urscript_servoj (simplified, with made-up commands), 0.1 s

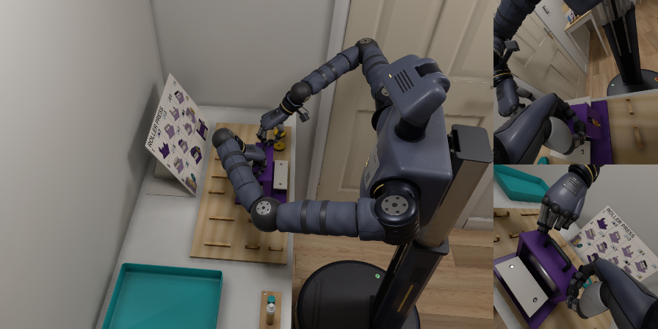R joints 74 78 -88 128 60 -49 33, 452 -260 967, 0 0 -100, 90 44 -1, 19, tips 16 31 124, 24 64 125, 6 66 125, -10 41 57, -22 41 51. L joints 74 1 -76 61 107 -91 -85, 481 -86 968, 0 0 -100, 81 59 0, 10, tips 16 -29 124, 15 -65 125, 7 -43 64, -10 -41 57, -22 -41 52. Torso joints 735. Base. Camera 294 947 2147, 14 -67 -73, -98 -20 0
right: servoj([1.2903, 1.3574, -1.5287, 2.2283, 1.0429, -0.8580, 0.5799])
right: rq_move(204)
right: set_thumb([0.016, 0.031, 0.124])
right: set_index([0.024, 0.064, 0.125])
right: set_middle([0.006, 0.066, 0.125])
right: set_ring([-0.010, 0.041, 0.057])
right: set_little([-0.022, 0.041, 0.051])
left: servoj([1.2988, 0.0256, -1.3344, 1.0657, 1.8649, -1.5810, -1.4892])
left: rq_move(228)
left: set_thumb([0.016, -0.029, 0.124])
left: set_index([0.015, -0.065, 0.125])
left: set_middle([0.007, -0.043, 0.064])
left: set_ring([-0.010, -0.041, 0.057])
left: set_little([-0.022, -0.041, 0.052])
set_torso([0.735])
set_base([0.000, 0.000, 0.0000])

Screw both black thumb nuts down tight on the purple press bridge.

right: servoj([1.0817, 1.2975, -1.3137, 2.2999, 0.7911, -1.1099, 1.0215])
right: rq_move(243)
right: set_thumb([0.016, 0.039, 0.122])
right: set_index([0.023, 0.059, 0.124])
right: set_middle([0.006, 0.061, 0.123])
right: set_little([-0.021, 0.042, 0.051])
left: servoj([1.3101, -0.0109, -1.3401, 1.0082, 1.8714, -1.6345, -1.5778])
left: rq_move(222)
left: set_thumb([0.016, -0.027, 0.124])
left: set_index([0.015, -0.067, 0.125])
left: set_middle([0.007, -0.043, 0.065])
left: set_little([-0.021, -0.040, 0.053])
set_base([0.000, 0.000, -0.0001])
